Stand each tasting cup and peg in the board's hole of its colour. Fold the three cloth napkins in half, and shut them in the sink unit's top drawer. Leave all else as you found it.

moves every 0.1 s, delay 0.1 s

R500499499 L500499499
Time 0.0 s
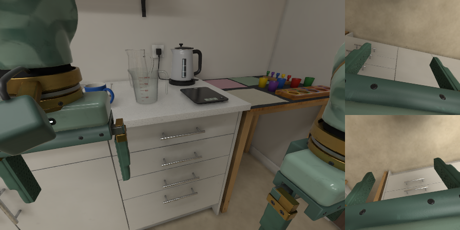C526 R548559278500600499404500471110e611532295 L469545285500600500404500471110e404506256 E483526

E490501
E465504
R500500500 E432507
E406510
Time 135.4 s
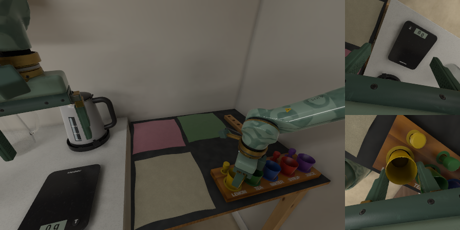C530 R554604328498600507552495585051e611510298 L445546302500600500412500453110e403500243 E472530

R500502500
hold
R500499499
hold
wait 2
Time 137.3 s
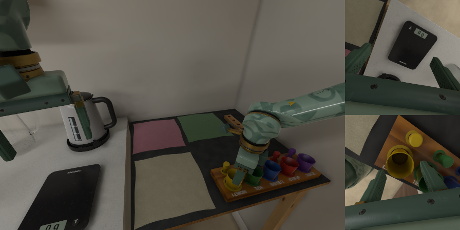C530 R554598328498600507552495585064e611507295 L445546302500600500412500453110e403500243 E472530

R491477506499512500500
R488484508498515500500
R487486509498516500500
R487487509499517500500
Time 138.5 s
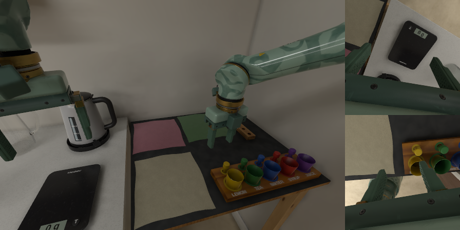C530 R537576339501600501594499535061e594495301 L445546302500600500412500453110e403500243 E472530

R494495503500507501500
R498497502
hold
hold
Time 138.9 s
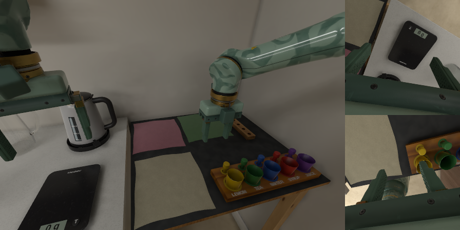C530 R534574340500600500597500524061e591493302 L445546302500600500412500453110e403500243 E472530

hold
B499499504
B496495514
B491489529
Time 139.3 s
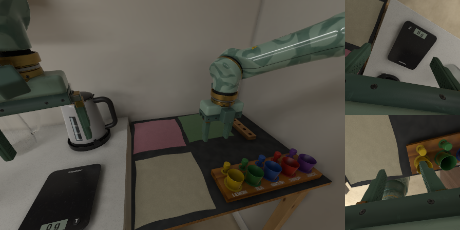C530 R534574341500600500597500525061e591493302 L445546302500600500412500453110e403500244 E472530

B487484543
R501499498 B484480554
B481477563
B480475568
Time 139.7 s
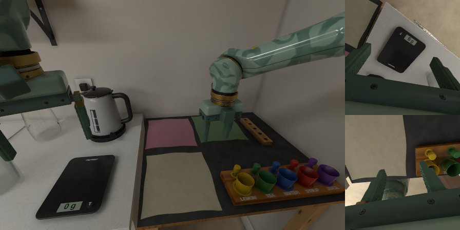C530 R534574340500600500597500525061e592493301 L445546302500600500412500453110e402500246 E472530

B480475569
B481476566
B482478560
B485481551
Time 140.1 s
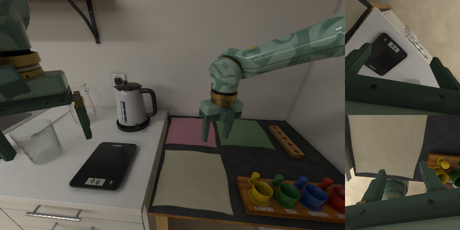C530 R534574340500600500597500525061e591493302 L445546302500600500412500453110e403500243 E472530

B489486539
B493491524
B497496510
hold
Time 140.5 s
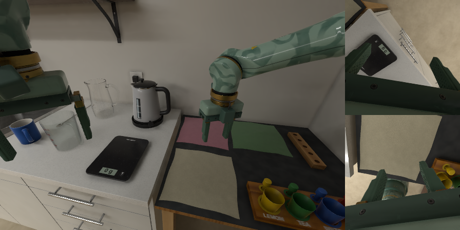C530 R534574340500600500597500525061e591493302 L445546302500600500412500453110e403500244 E472530

hold
hold
hold
L497506500502498498500
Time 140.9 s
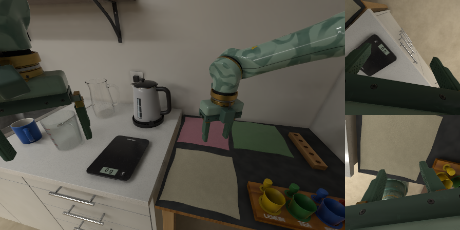C530 R534574340500600500597500525061e591493302 L445546302500600500412500453110e403500243 E472530

L493514500505495496494
L488523501508492494500
L485529501510490493491
L485532501510490492500
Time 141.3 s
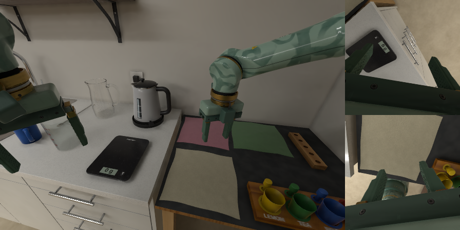C530 R534574340500600500597500525061e591493302 L441554302506599509417510445100e396506240 E472530

L484533502511490492496
L484532502511489492500
L483532501511489492495
L483532501511489492500
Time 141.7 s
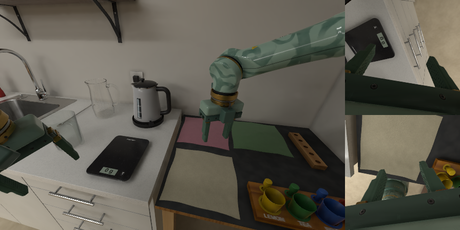C530 R534574340500600500597500525061e591493302 L434569303515595527429530436091e383521232 E472530

L483531502511489492496
L483531502511489492500
L483531501511489492496
L482531501511489492500
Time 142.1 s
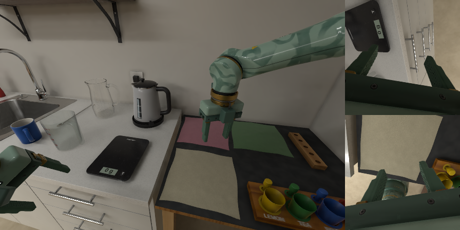C530 R534574340500600500597500525061e591493302 L426585304521585548448551432083e374539217 E472530

L482531502511490492495
L482531502511490492500
L482531501511489492496
L482531501512489492500
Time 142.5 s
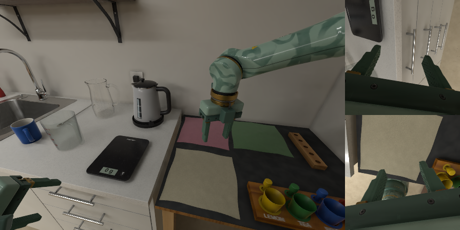C530 R534574340500600500597500525061e591493302 L419597305522575563464566434074e372548208 E472530

L482530502512489492495
L483529503511489492500
L484529505511491493492
L485532508512495495500
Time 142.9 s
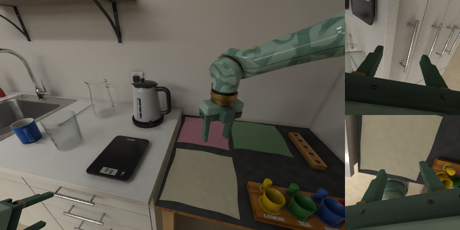C530 R534574340500600500597500525061e591493302 L411611306519560578484580442061e372560199 E472530

L486535510512498497492
L487535511511500498500e515540496
L488532511511500498497e518541498
L491524509509499498500e515531500
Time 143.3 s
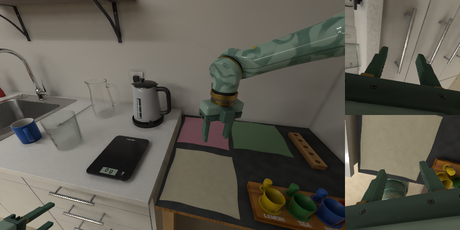C530 R534574340500600500597500525061e591493302 L405626311520545587490590457050e377574196 E472530

L494515506506499499500e510519502
L497507504e506510501
L499502502
hold
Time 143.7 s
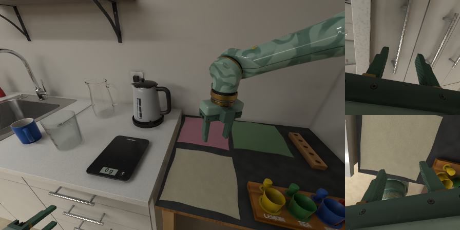C530 R534574340500600500597500525061e591493302 L403632313520537590492593463050e381583197 E472530

hold
L500500504
L501502508500500500496
L501504513
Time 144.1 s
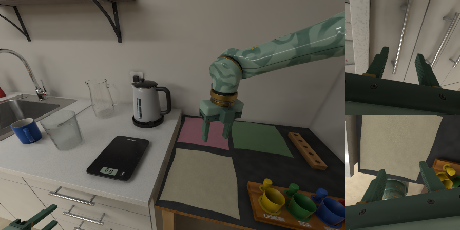C530 R534574340500600500597500525061e591493302 L403632314520537591492593463050e382584198 E472530

L502505516500500500495
L502505518
L502506518
L503506518
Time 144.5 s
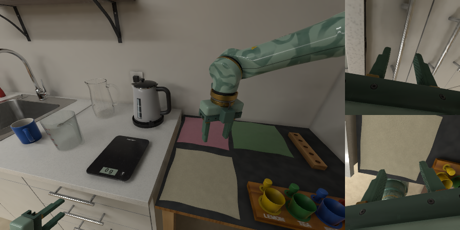C530 R534574340500600500597500525061e591493302 L404635322520537591492593464044e383585205 E472530

L503506518500499500497
L503506517
L503505515500500500500
L502504511
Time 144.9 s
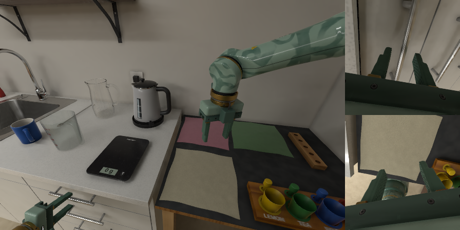C530 R534574340500600500597500525061e591493302 L406638331520537591492593464041e386587215 E472530

L501503507
L501501503
hold
hold
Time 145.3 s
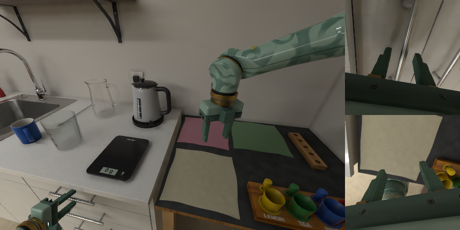C530 R534574340500600500597500525061e591493302 L406639333520537591492593464041e387587218 E472530

L500500500500500500460
hold
hold
hold
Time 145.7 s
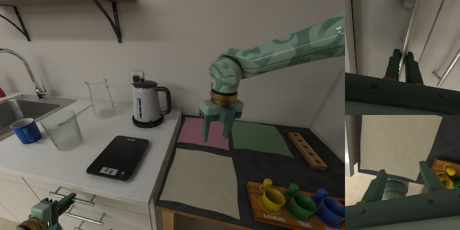C530 R534574340500600500597500525061e591493302 L406639333520537591492593463012e387587218 E472530

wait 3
L500499499
hold
hold
L500499497
L500499495
L499499493
L499499491
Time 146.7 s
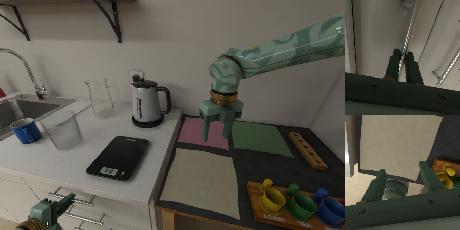C530 R534574340500600500597500525061e591493302 L406639332520537591492593463012e387587217 E472530

L499499490
L499499489
L499499490
L499499491
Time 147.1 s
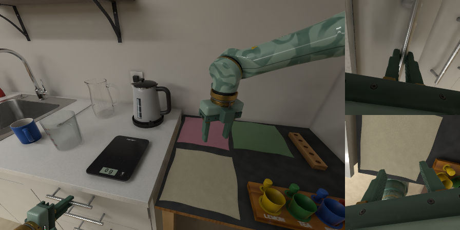C530 R534574340500600500597500525061e591493302 L405639329520537591492593463012e386587214 E472530

L499499491
L499499491
L499499491
L499499492
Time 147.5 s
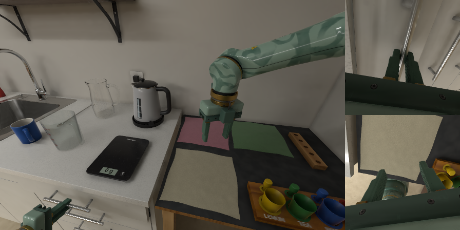C530 R534574340500600500597500525061e591493302 L405639327520537591492593463012e386587212 E472530

L499499494
hold
L500499497
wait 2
L500499496
L499499492
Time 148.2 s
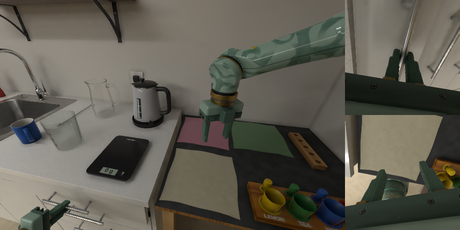C530 R534574340500600500597500525061e591493302 L404639325520537591492593463012e385587210 E472530

L498499488
L497499483
L496499481
L496499481
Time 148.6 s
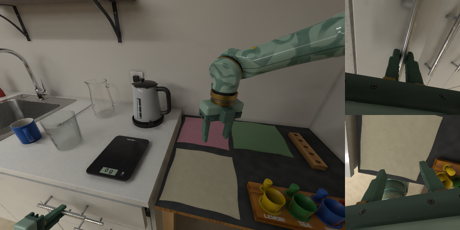C530 R534574340500600500597500525061e591493302 L403639320520537591492593463012e385587206 E472530

L497499481
L497499482
L497499482
L497499482
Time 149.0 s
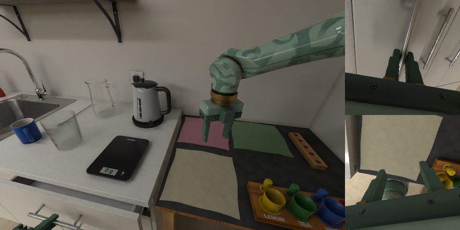C530 R534574340500600500597500525061e591493302 L402639313520537591492593463012e383586199 E472530

L497499482
L496499482
L496499482
L496499481
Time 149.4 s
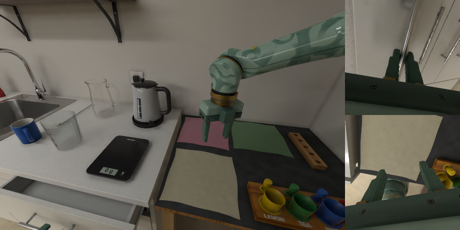C530 R534574340500600500597500525061e591493302 L400639305520537591493593463012e382584192 E472530

L496499482
L497499482
L497499482
L496499482
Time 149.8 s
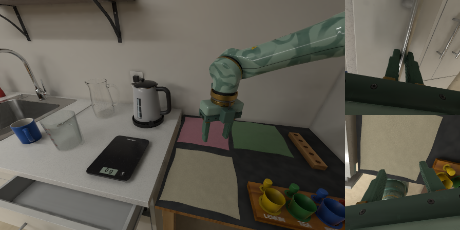C530 R534574340500600500597500525061e591493302 L398639298520537591493593463012e382582186 E472530

L496499482
L496498482
L496498482
L496498482
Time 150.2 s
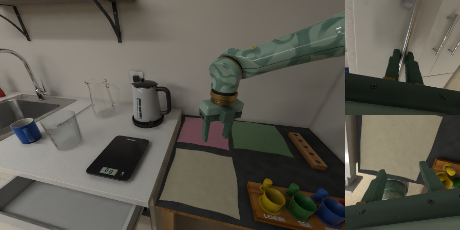C530 R534574340500600500597500525061e591493302 L396639290520537591493593463012e381579180 E472530

L496498482
L496498482
L496498483
L496498483
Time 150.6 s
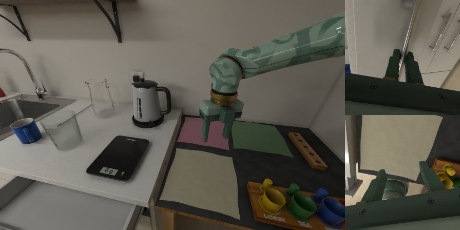C530 R534574340500600500597500525061e591493302 L395639282520537591493593463012e381576174 E472530

L496498483
L497498483
L497498486
L498498490
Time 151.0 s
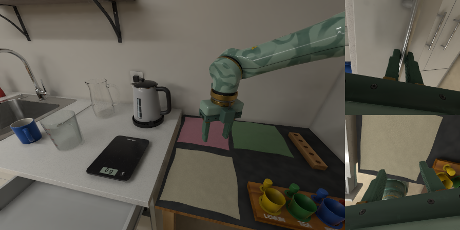C530 R534574340500600500597500525061e591493302 L393639275520537591493593463012e381572170 E472530

L499498494
hold
hold
E502501
E517509
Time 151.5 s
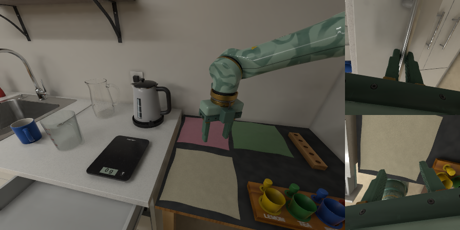C530 R534574340500600500597500525061e591493302 L393639274520537591493593463012e381570169 E472530

E545524
E579542
E608557
E626567
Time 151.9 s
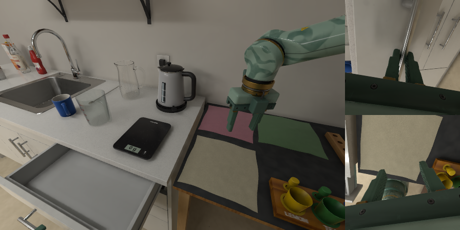C537 R558571332500600500600500503061e606491282 L406636297539538584485593466012e371568198 E485537

E630569
E620563
E595550
E560532
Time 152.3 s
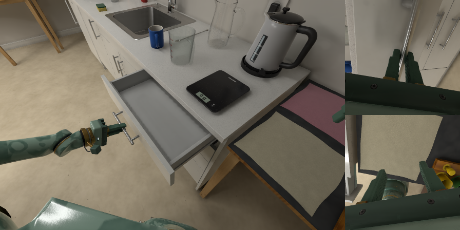C553 R604565291500600500587500450061e618485223 L456630341577538551469593479012e375562274 E516553

hold
hold
hold
hold
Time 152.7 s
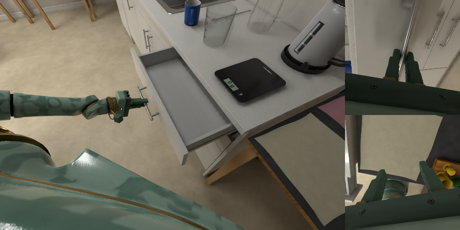C558 R612564276500600500578500438061e616483207 L473629348584538539466593484012e382560294 E525558

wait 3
L497498498
L495498497
L493498497
L493498497
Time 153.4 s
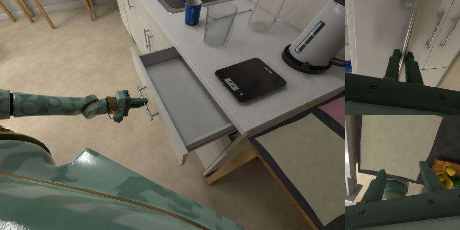C558 R612564276500600500578500438061e616483207 L472629348584538539466593484012e382560294 E525558

L494498497
L494498497
L493498497
L493498497
